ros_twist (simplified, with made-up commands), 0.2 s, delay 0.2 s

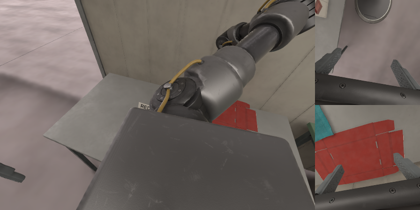R -85 -738 1052, 0 0 -100, 99 -15 0, 110. L 316 -14 1325, 0 0 -100, 0 100 0, 110. Base. Head -75 48. Camera 71 -76 1570, 17 -65 -74, -97 -26 0

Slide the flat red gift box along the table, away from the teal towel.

right_twist: {linear: {x: -0.011, y: -0.002, z: -0.196}, angular: {x: 0.00, y: 0.00, z: 0.00}}
right_gripper: {position: 0.110}
left_twist: {linear: {x: 0.000, y: 0.000, z: 0.000}, angular: {x: 0.00, y: 0.00, z: 0.00}}
left_gripper: {position: 0.110}
cmd_vel: {linear: {x: 0.000, y: 0.000}, angular: {z: 0.00}}
head: {pan: 0.00, tilt: 0.00}
